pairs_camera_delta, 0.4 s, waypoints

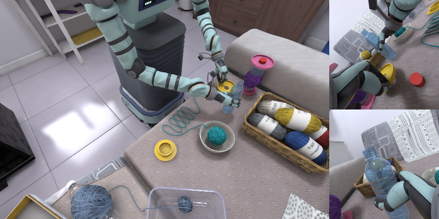R 335 -54 743, 83 -10 55, 45 71 -54, 26, tips 13 19 104, 18 56 104, 4 60 105. L 305 -155 864, 14 73 67, -43 -57 70, 0, tips 13 -34 103, 14 -43 105, 4 -42 105. Camera 677, -4 -59 -81

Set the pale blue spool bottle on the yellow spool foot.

R: position x=-63 y=-6 z=-30 rotation rx=+0.2 ry=+3.0 rz=+3.7 grip=-15 thumb thumb_x=+1 thumb_y=+15 thumb_z=-3 index index_x=-1 index_y=-9 index_z=-3 middle middle_x=+0 middle_y=-7 middle_z=-2 | L: position x=+6 y=-56 z=-47 rotation rx=+0.5 ry=+4.3 rz=+5.5 grip=+1 thumb thumb_x=+2 thumb_y=-18 thumb_z=-8 index index_x=+2 index_y=+13 index_z=-6 middle middle_x=+0 middle_y=+5 middle_z=-3
